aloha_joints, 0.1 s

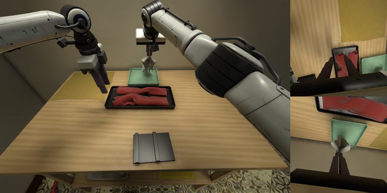R joints 96 -13 -63 18 47 -67 31, 779 -25 190, 65 1 -76, -1 100 0, 4. L joints 106 34 -97 81 -80 88 138, 553 179 128, 10 -5 -99, 99 2 10, 45. Torso joints 315. Base. Head 0 43. Camera 153 0 440, 73 0 -68, 0 -100 0
[1.844, 0.592, -1.689, 1.419, -1.394, 1.534, 2.407, 0.35, 1.668, -0.222, -1.105, 0.318, 0.824, -1.177, 0.535, 0.03, 0.315, 0.000, 0.000, 0.000, -0.001, 0.752]

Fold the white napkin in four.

[1.844, 0.592, -1.689, 1.419, -1.394, 1.534, 2.407, 0.35, 1.682, -0.164, -1.081, 0.375, 0.844, -1.247, 0.506, 0.00, 0.315, 0.000, 0.000, 0.000, 0.000, 0.752]
